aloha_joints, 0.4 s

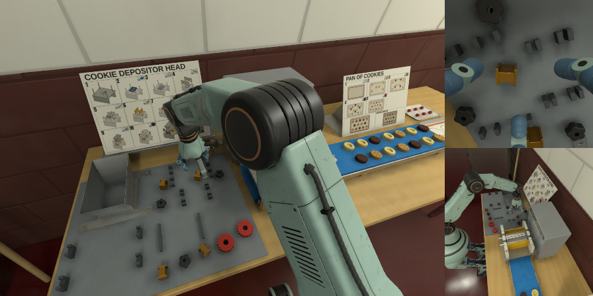R joints -17 32 80 -10 63 -109, 517 139 884, -5 -11 -99, -66 75 -5, 75, tips 0 -46 147, 39 23 146, -39 23 146. Torso joints 184. Base. Camera 56 186 1437, 68 -21 -70, -29 -96 0
[-0.302, 0.551, 1.396, -0.167, 1.103, -1.911, 0.53, 0.000, -0.046, 0.147, 0.039, 0.023, 0.146, -0.039, 0.023, 0.146, 0.184, 0.000, 0.000, 0.000]

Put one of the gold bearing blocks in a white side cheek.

[-0.324, 0.608, 1.352, -0.186, 1.103, -2.295, 0.53, 0.000, -0.045, 0.147, 0.040, 0.023, 0.146, -0.039, 0.023, 0.146, 0.184, 0.000, 0.000, 0.000]
